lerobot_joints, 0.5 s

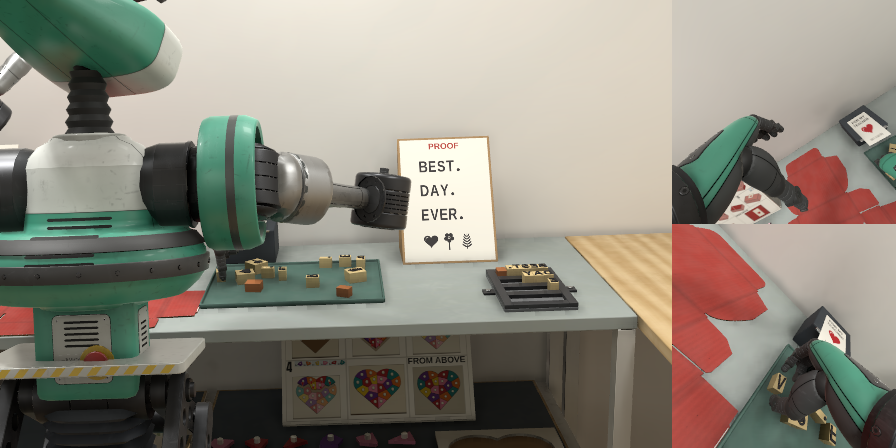R joints 78 48 -77 115 43 -72 59, 533 -105 26, 0 -1 -100, 98 17 0, 24, tips 15 20 124, 15 74 126, 6 43 74, -10 40 66, -21 39 59. L joints 115 15 -55 73 58 -108 46, 587 51 401, 0 0 -100, -100 0 0, 96, tips 15 12 123, 21 -106 124, 4 -106 125, -13 -107 122, -28 -104 102. Torso joints 186. Base. Camera -1196 -367 551, 97 2 -25, 1 -100 -4
{"right_j1.pos": 77.8, "right_j2.pos": 48.3, "right_j3.pos": -76.8, "right_j4.pos": 115.2, "right_j5.pos": 42.6, "right_j6.pos": -72.1, "right_j7.pos": 59.0, "right_grip.pos": 25, "right_thumb_x.pos": 14.7, "right_thumb_y.pos": 19.6, "right_thumb_z.pos": 124.4, "right_index_x.pos": 15.0, "right_index_y.pos": 74.2, "right_index_z.pos": 125.7, "right_middle_x.pos": 6.2, "right_middle_y.pos": 43.1, "right_middle_z.pos": 74.1, "right_ring_x.pos": -9.9, "right_ring_y.pos": 40.1, "right_ring_z.pos": 66.1, "right_little_x.pos": -21.4, "right_little_y.pos": 38.8, "right_little_z.pos": 59.4, "left_j1.pos": 114.9, "left_j2.pos": 15.2, "left_j3.pos": -54.7, "left_j4.pos": 73.0, "left_j5.pos": 58.4, "left_j6.pos": -108.0, "left_j7.pos": 45.6, "left_grip.pos": 100, "left_thumb_x.pos": 15.1, "left_thumb_y.pos": 12.0, "left_thumb_z.pos": 123.1, "left_index_x.pos": 21.1, "left_index_y.pos": -105.7, "left_index_z.pos": 124.2, "left_middle_x.pos": 4.0, "left_middle_y.pos": -106.2, "left_middle_z.pos": 125.3, "left_ring_x.pos": -12.5, "left_ring_y.pos": -106.9, "left_ring_z.pos": 121.6, "left_little_x.pos": -28.1, "left_little_y.pos": -104.4, "left_little_z.pos": 102.2, "t1.pos": 185.5, "forward.pos": 0.0, "left.pos": 0.0, "turn_left.pos": 0.0}

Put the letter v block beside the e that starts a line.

{"right_j1.pos": 77.7, "right_j2.pos": 48.4, "right_j3.pos": -76.8, "right_j4.pos": 115.3, "right_j5.pos": 42.5, "right_j6.pos": -72.1, "right_j7.pos": 59.1, "right_grip.pos": 14, "right_thumb_x.pos": 14.8, "right_thumb_y.pos": 25.9, "right_thumb_z.pos": 124.4, "right_index_x.pos": 15.1, "right_index_y.pos": 66.9, "right_index_z.pos": 125.8, "right_middle_x.pos": 6.2, "right_middle_y.pos": 43.3, "right_middle_z.pos": 74.4, "right_ring_x.pos": -9.9, "right_ring_y.pos": 40.1, "right_ring_z.pos": 66.2, "right_little_x.pos": -21.1, "right_little_y.pos": 38.8, "right_little_z.pos": 59.5, "left_j1.pos": 114.9, "left_j2.pos": 15.2, "left_j3.pos": -54.7, "left_j4.pos": 73.0, "left_j5.pos": 58.4, "left_j6.pos": -108.0, "left_j7.pos": 45.6, "left_grip.pos": 100, "left_thumb_x.pos": 15.1, "left_thumb_y.pos": 12.0, "left_thumb_z.pos": 123.1, "left_index_x.pos": 21.1, "left_index_y.pos": -105.7, "left_index_z.pos": 124.2, "left_middle_x.pos": 4.0, "left_middle_y.pos": -106.2, "left_middle_z.pos": 125.3, "left_ring_x.pos": -12.5, "left_ring_y.pos": -106.9, "left_ring_z.pos": 121.6, "left_little_x.pos": -28.1, "left_little_y.pos": -104.4, "left_little_z.pos": 102.2, "t1.pos": 185.5, "forward.pos": 0.0, "left.pos": 0.0, "turn_left.pos": 0.0}
